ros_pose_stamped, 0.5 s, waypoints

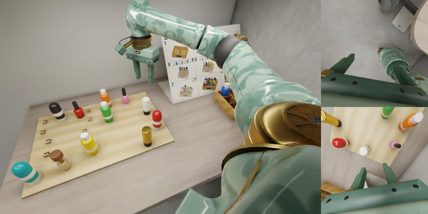R 525 -427 979, -2 0 -100, 99 15 -2, 48. L 363 317 997, 0 1 -100, -18 -98 -1, 110. Base. Head -52 42. Camera 159 -66 1285, 46 -58 -67, -78 -62 0
right_pose: {position: {x: 0.5250, y: -0.4274, z: 0.9790}, orientation: {x: -0.652, y: -0.758, z: 0.005, w: 0.007}}
right_gripper: {position: 0.0475}
left_pose: {position: {x: 0.3628, y: 0.3174, z: 0.9965}, orientation: {x: -0.996, y: 0.090, z: -0.001, w: 0.005}}
left_gripper: {position: 0.1100}
base: {forward: 0.0000, left: 0.0000, turn_left: 0.000}
head: {pan: -0.899, tilt: 0.733}

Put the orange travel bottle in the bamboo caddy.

right_pose: {position: {x: 0.6465, y: -0.3090, z: 0.9686}, orientation: {x: -0.653, y: -0.758, z: 0.002, w: 0.002}}
left_pose: {position: {x: 0.3627, y: 0.3176, z: 0.9966}, orientation: {x: -0.996, y: 0.090, z: -0.001, w: 0.004}}
